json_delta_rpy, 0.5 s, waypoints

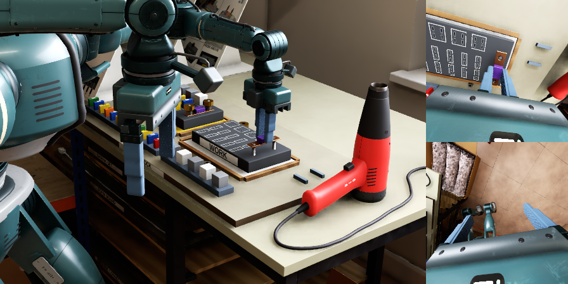R 405 -299 1092, 0 0 -100, 0 -100 0, 110. L 430 362 872, -1 0 -100, 78 -63 -1, 18. Base. Camera 701 -1093 1491, -24 89 -40, 96 26 1

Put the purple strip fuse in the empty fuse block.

{"right": {"position": {"x": -0.1, "y": 0.0, "z": 0.0}}, "left": {"position": {"x": -0.1, "y": 0.0, "z": -10.9}, "rotation": {"roll": 0.0, "pitch": -0.1, "yaw": 0.0}, "grip": 0.00}, "base": {"forward": -0.2, "left": -0.1, "turn_left": 0.0}}
